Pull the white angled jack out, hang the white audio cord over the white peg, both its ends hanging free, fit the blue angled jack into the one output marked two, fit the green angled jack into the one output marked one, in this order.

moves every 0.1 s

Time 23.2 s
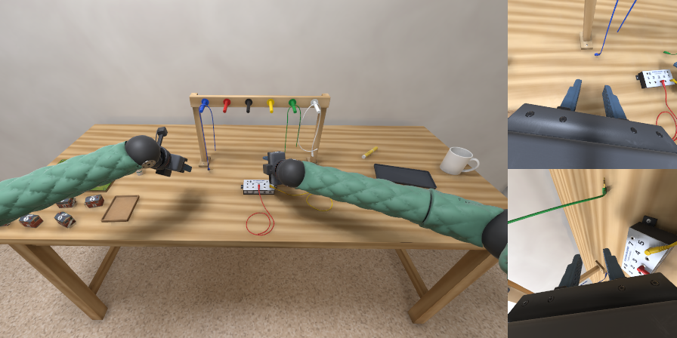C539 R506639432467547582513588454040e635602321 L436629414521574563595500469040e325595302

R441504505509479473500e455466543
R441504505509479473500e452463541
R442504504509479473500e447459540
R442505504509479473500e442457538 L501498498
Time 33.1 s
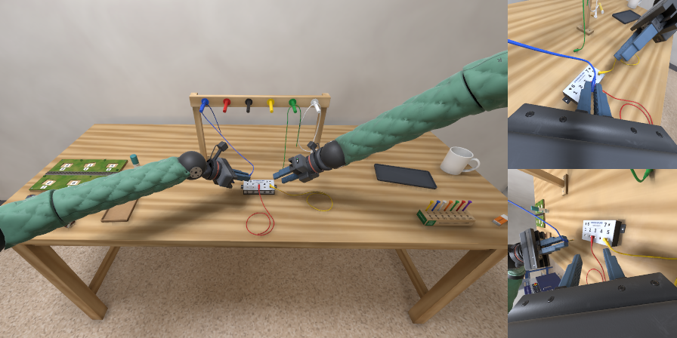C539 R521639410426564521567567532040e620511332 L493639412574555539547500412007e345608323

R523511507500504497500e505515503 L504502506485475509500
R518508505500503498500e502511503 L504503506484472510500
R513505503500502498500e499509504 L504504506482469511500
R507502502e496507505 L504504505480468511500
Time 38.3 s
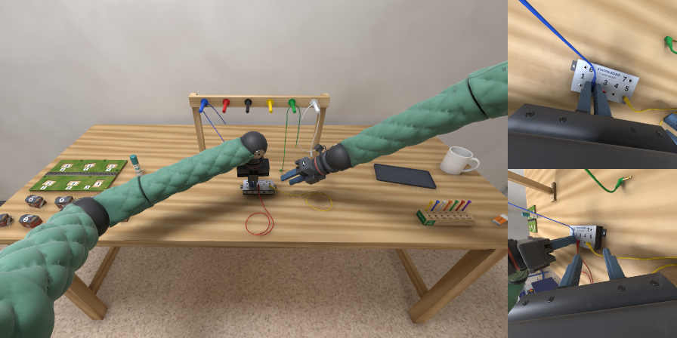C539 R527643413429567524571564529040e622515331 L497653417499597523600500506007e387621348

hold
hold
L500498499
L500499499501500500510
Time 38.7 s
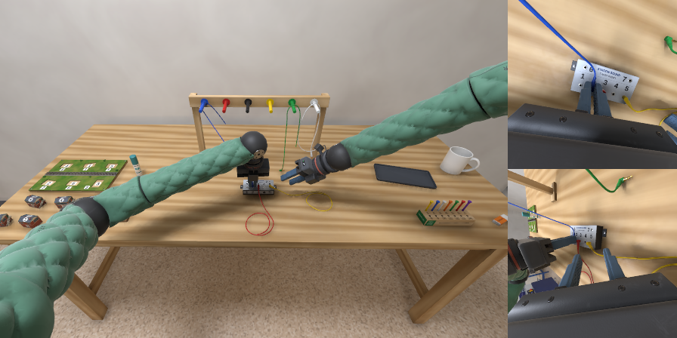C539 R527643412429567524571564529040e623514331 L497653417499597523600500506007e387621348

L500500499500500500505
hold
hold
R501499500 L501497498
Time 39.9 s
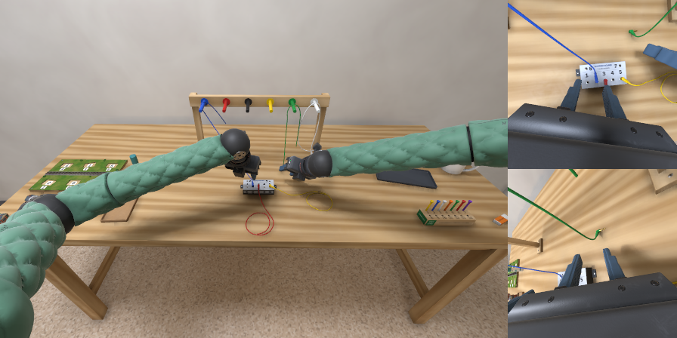C539 R530647432463565567588547503040e638547328 L492639413517588544593500463040e370613343

R503500514506512497500e500544502 L489484488517530496500e459489475
R502499508504508498500 L490483489518531496500
R501499503503504499500 L491484488517530497500
L491485488515527497500
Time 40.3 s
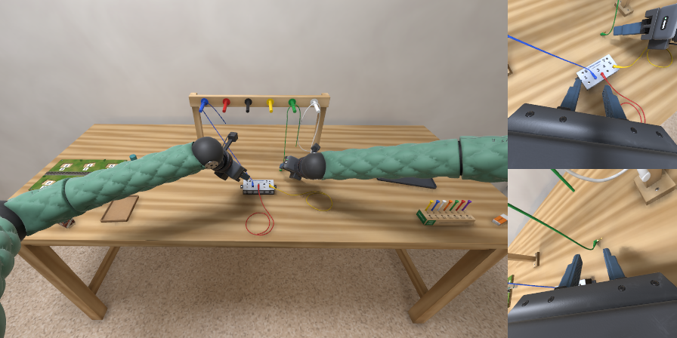C539 R531647435471562573589545497040e640558328 L488632409542575551569510428040e352607331

L494487490513522497500
L495490492510518497500
L497493494507513498500
L498495496504508499500
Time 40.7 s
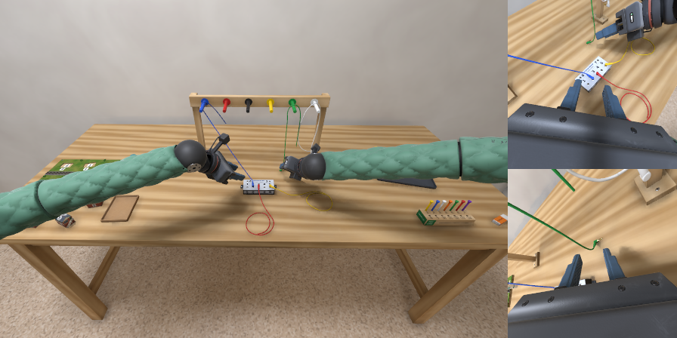C539 R531647436471562573589545497040e640559328 L486629406556567549551519416040e343602324

L500496497502504499500
hold
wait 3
L501499498
L502499498
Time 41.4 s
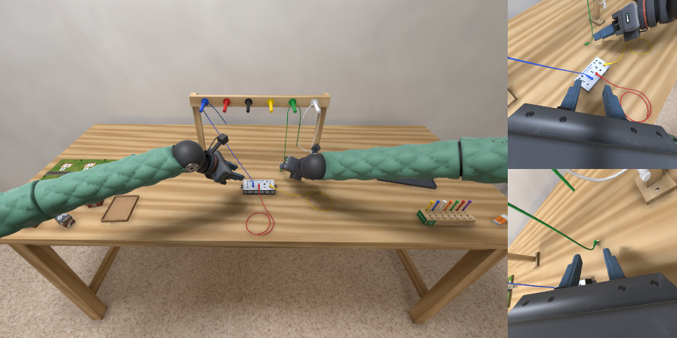C539 R531647436471562573589545497040e640559328 L486629406558566548549519415040e342601323

R501499499 L502499499
R501499499
hold
hold
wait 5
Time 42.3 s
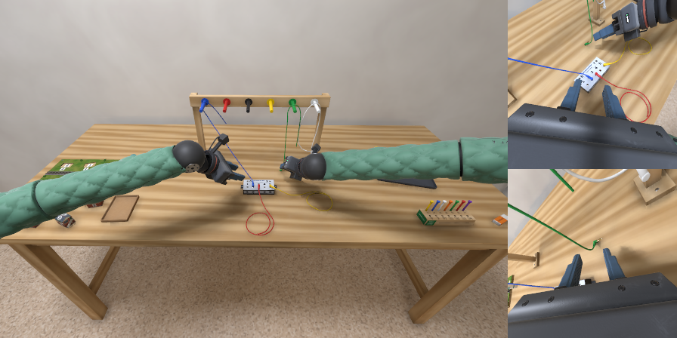C539 R531647436471562573589545497040e640559328 L486629406558566548549519415040e342601323

R499503503500500500484
R497507508
R495510511
R495509512
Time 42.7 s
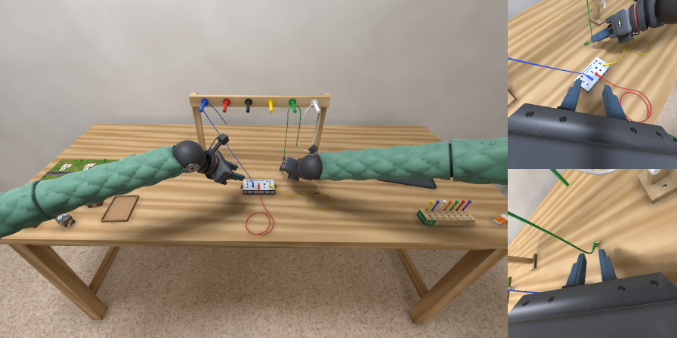C539 R529651439471562573589545497024e637561329 L486629406558566548549519415040e342601323

R496508511
R497507509
R498505505
R499502502500500500476
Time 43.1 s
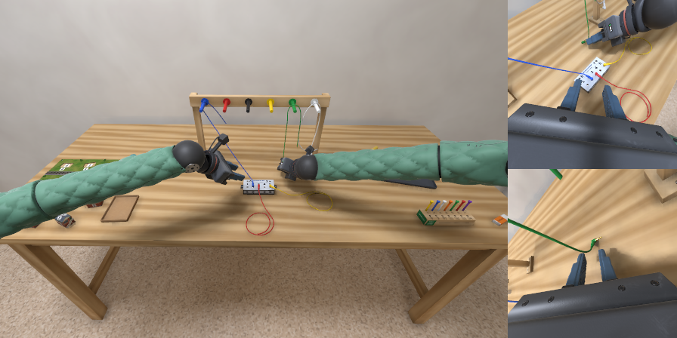C539 R528654443471562573589545497024e634564332 L486629406558566548549519415040e342601323

R500499501 L502499499502504500500
R499497499 L503500499503508499500
R496492493499496502500 L503501500504512498500
R490485486497492503500e497480503 L503501500505514497500
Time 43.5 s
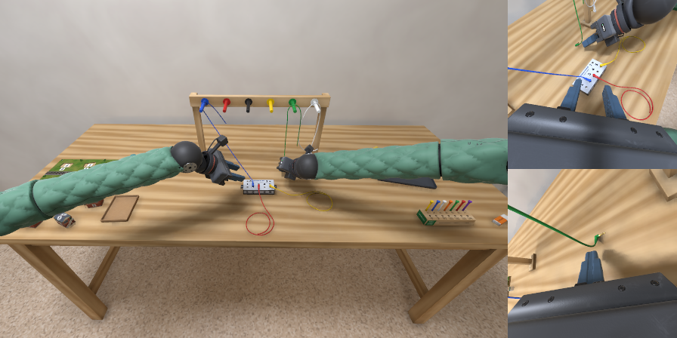C539 R527652442468562571589546500000e633563332 L487630406565563543538522410040e341600322

R483475476495486505500e496461504 L504501500506515497500e501499501
R474469468493481507500e490445505 L504501499505515497500e500494503
R474469466492479509500 L503501499505513497500
R475475468492479509500 L502499500504511498500
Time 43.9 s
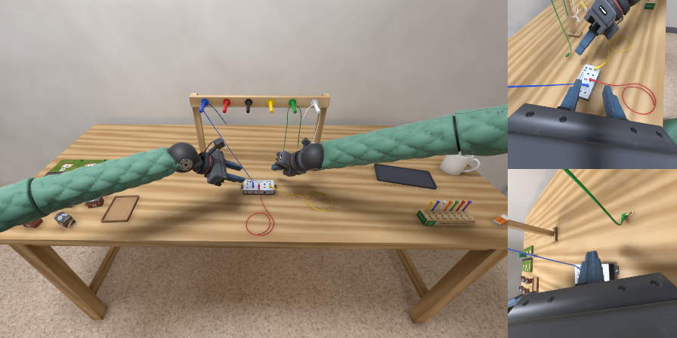C539 R516642430444564553581556518000e632543332 L488631407575557533520528406040e339597322

R478479469492480508500 L502501500504511498500
R476480466491477508500e426417517 L502500500504511498500
R474480462490475509500e428436514 L502501499504510498500
R478485464490476508500e448467511 L502499498503508498500
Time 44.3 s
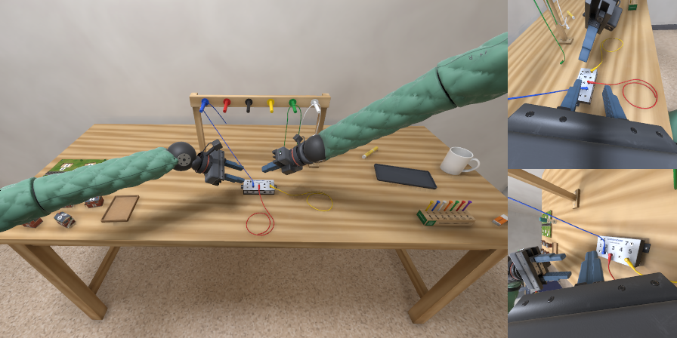C539 R506633416424560524564569534000e612512336 L489632407581553524507533406040e340597322

R484489470492480507500e468491510 L503499499502505499500
R491493479495486505500e481503509 L503498499
R494495487496492503500e485506508
R497497493498496502500e488507507
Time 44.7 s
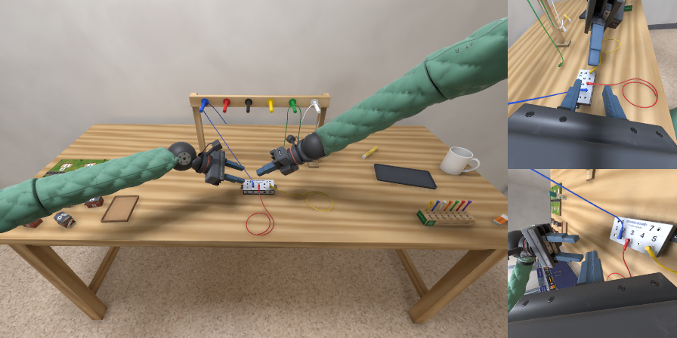C539 R501631408417556506553575539000e605508337 L489632407582552522504534406040e340598322

Re492507506
R500499498
hold
hold
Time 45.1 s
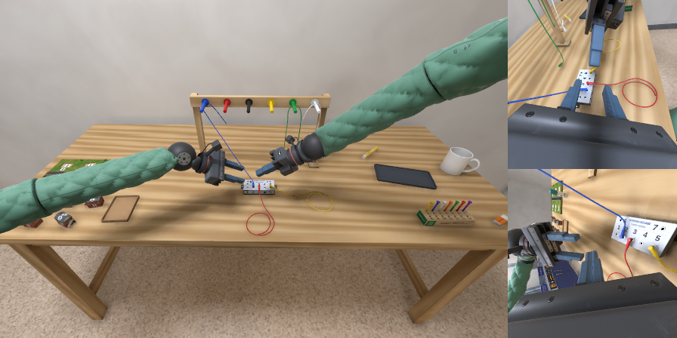C539 R501631408417555505553575539000e605509338 L489632407582552522504534406040e340598322

L501498499
hold
hold
R500498499
hold
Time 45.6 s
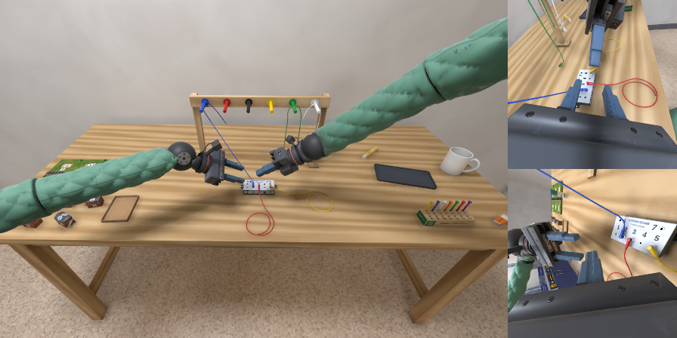C539 R501631408417555505553575539000e605509338 L489632407582552522504534406040e340598322

hold
R506502505502504498540
R513506513504510496500
R522511523506517494500
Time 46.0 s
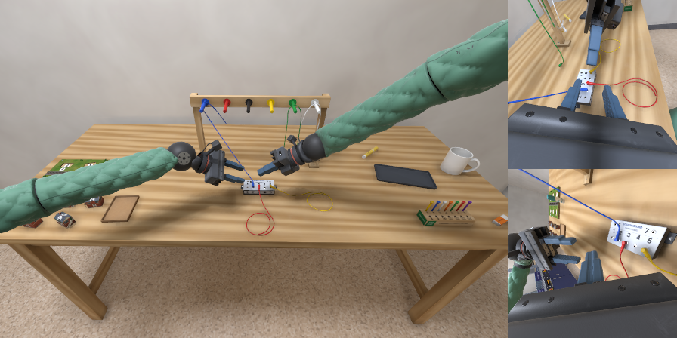C539 R504633411419558512557573538000e607509337 L489632407582552522504534406040e340598322

R529516532509524491500
R533518536511527490500
R535519536510528489500e553574492
R536518534510527489500e546584491
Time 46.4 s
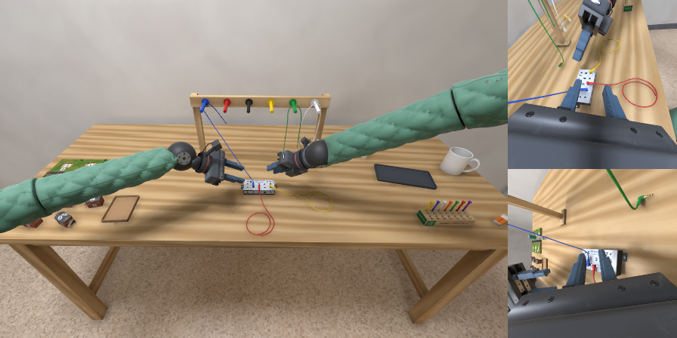C539 R516641426439564547578559522034e627529333 L489631407582552522504534406040e340598322

R534515532510525490500e530578493
R529511527509522492500
R522508520507517494500
R515505514505512496500
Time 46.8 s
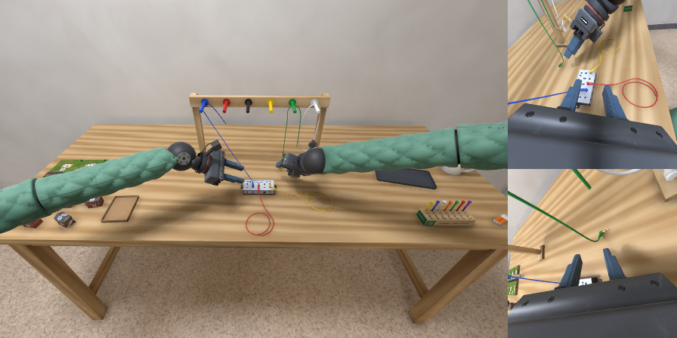C539 R528647438465564569588547501040e636553330 L489632407582552522504534406040e340598322

R509502508504508498500
R505500503
hold
hold
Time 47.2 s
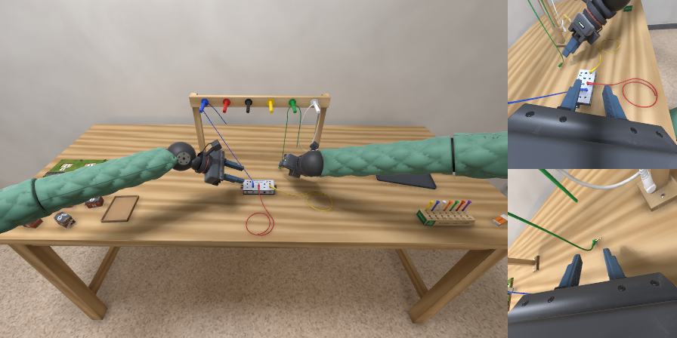C539 R531648440471562573589545497040e637558330 L489632407582552522504534406040e340598322

R500498499
L501499499
hold
hold
R500498499
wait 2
R500499499
hold
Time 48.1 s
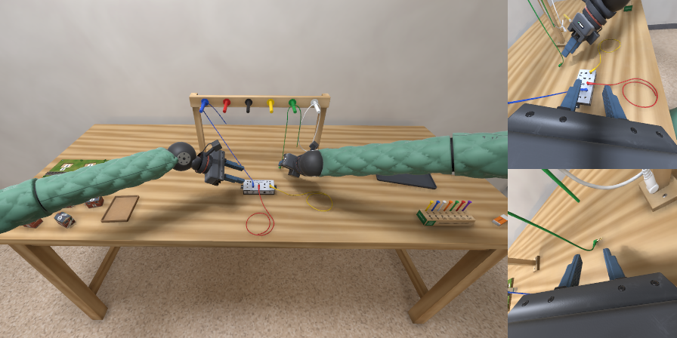C539 R530648440471562573589545497040e637558330 L489632407582552522504534406040e340599322

hold
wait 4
R498502503
R496506507
R494510511
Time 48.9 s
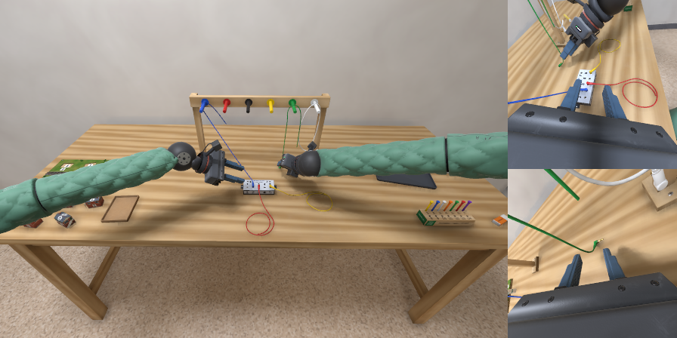C539 R529649442471562573589545497040e635559331 L489632407582552522504534406040e340599322

R494510512
R494509511
R497506509
R498504505
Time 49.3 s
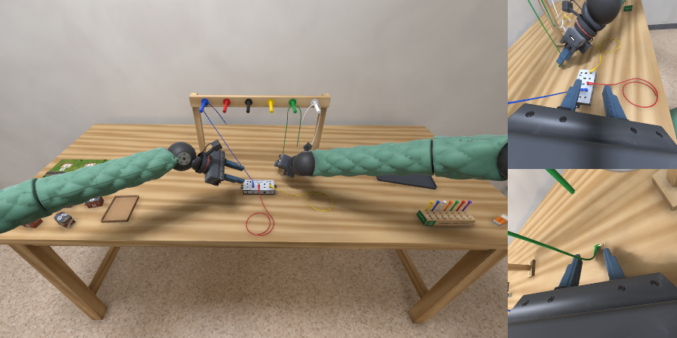C539 R527654448471562573589545497040e630562334 L489632407582552522504534406040e340599322

R499502502500500500460
R500500500
hold
R501499499
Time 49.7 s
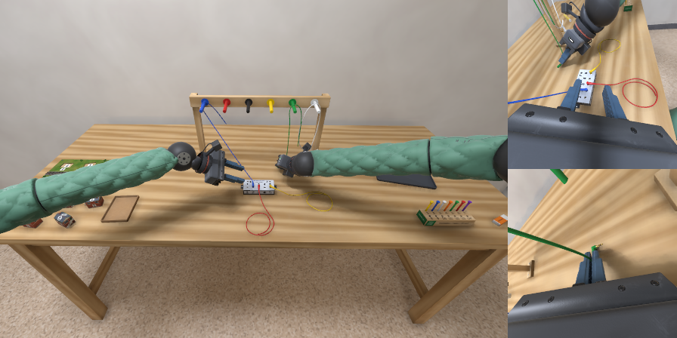C539 R527654448471562573589545497002e629563335 L489632407582552522504534406040e340598322

hold
hold
R500498498
R496492492499497501500
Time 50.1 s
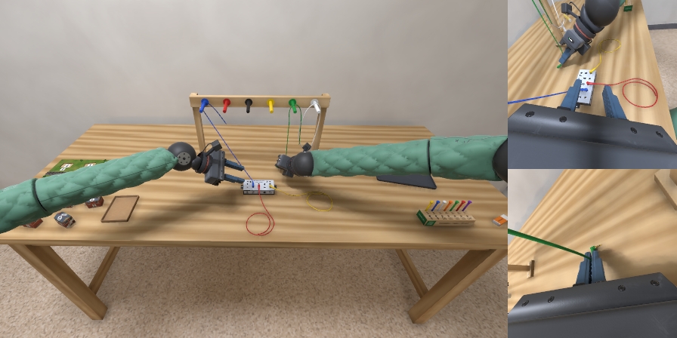C539 R526654448471562573589545497002e629563334 L489632407582552522504534406040e340598322

R490485484497492503500
R483474472494485506500
R476467463493480508500
R474469460492479508500
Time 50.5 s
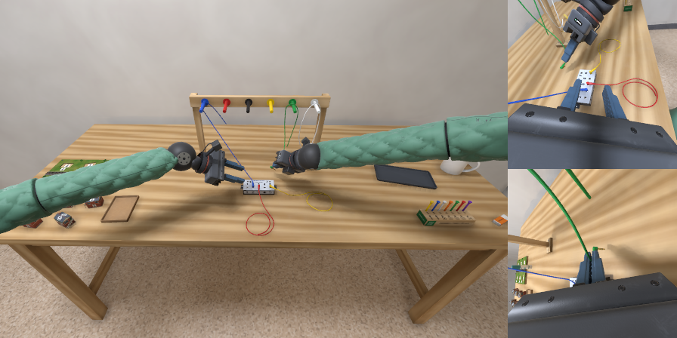C539 R518644436450563559584553513002e631549333 L489632407582552522504534406040e340598322

R476476462492479508500
R477478463491478508500
R476480459490476509500e428419514 L500499499
R476480457490475509500
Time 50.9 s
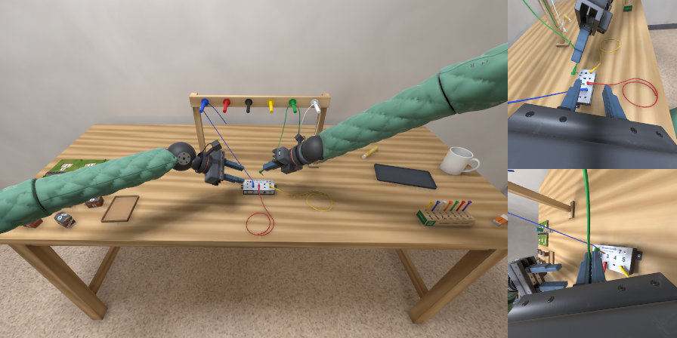C539 R507635420427561531569566531002e615516336 L489632407582552522504534406040e340598322

R481486459491477508500e458474508
R487489469493481507500e475494508 L502497499
R492493478495487505500e484504508 L503498499
R495495486496492502500e487505507
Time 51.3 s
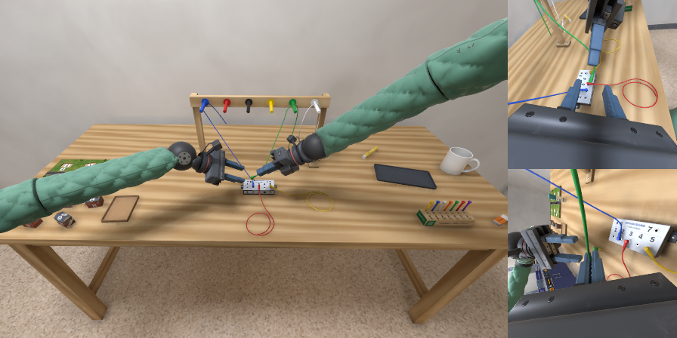C539 R502631408418556508554574539002e605508337 L489632407582552522504534406040e340598322

R497498493498496501500e490506506
hold
hold
hold
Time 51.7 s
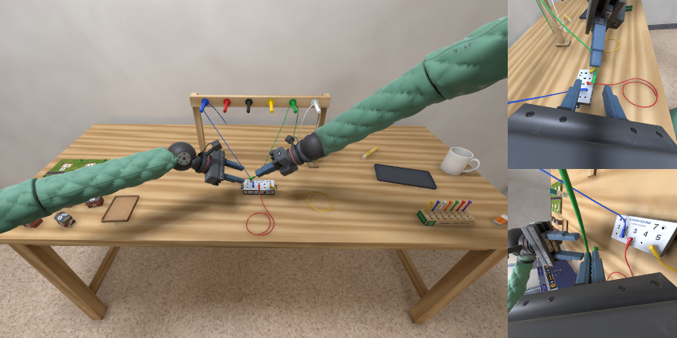C539 R501631408417556505553575539002e604508338 L489632407582552522504534406040e340598322

hold
hold
L501498499
R502498499
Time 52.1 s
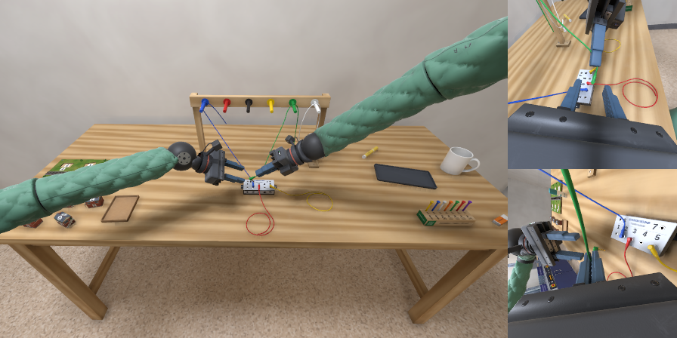C539 R501631408417556505553575539002e604508337 L489632407582552522504534406040e340598322

hold
hold
R501499498
hold
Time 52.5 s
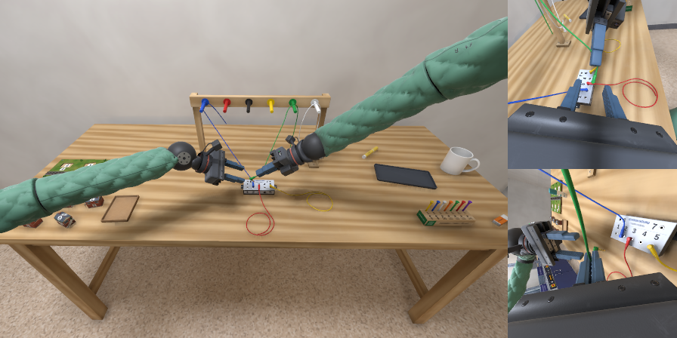C539 R502631408417556505553575539002e605508337 L489632407582552522504534406040e340598322

hold
hold
hold
hold
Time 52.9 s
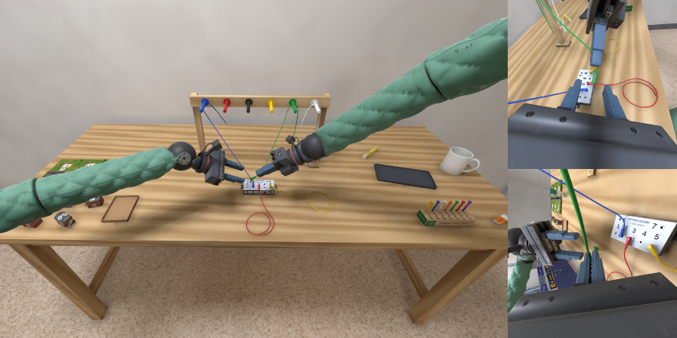C539 R502631408417556505553575539002e605508337 L489632407582552522504534406040e340598322

hold
hold
hold
hold
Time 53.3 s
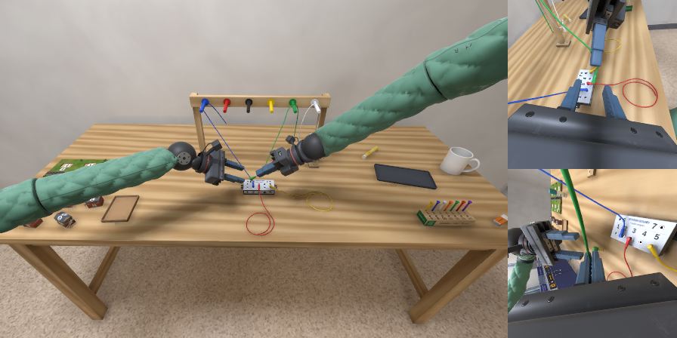C539 R502631408417556505553575539002e605508337 L489632407582552522504534406040e340598322

hold
hold
hold
hold
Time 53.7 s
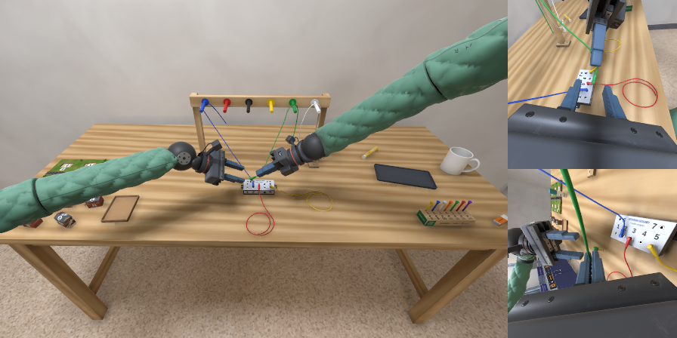C539 R502631408417556505553575539002e605508337 L489632407582552522504534406040e340598322

hold
hold
hold
hold
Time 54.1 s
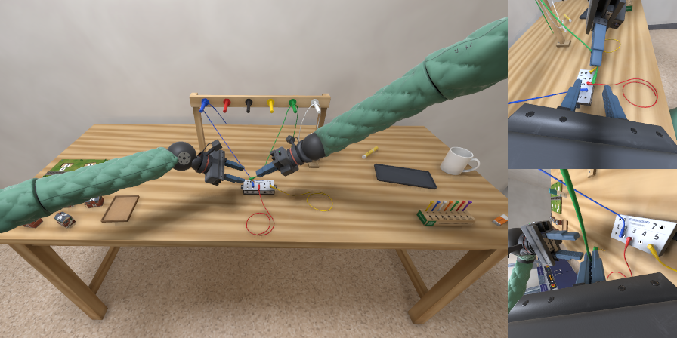C539 R502631408417556505553575539002e605508337 L489632407582552522504534406040e340598322

hold
hold
hold
hold
hold
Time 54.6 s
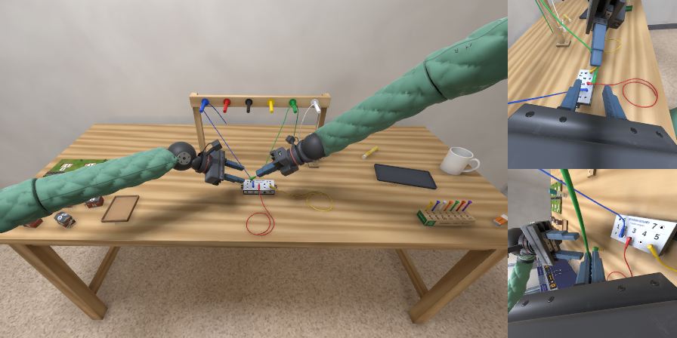C539 R502631408417556505553575539002e605508337 L489632407582552522504534406040e340598322

L503500499498504500480
L505502500495508501500
L507504501492512501500
L509504502490513501500
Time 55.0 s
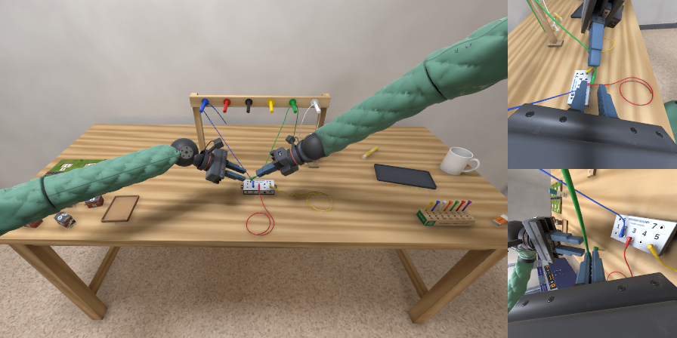C539 R502631408417556505553575539002e605508338 L491633407584554510494527404020e344601325

L509504501490513501500
L509504500492511500500
L510505499496507500500
L511505498e514506511
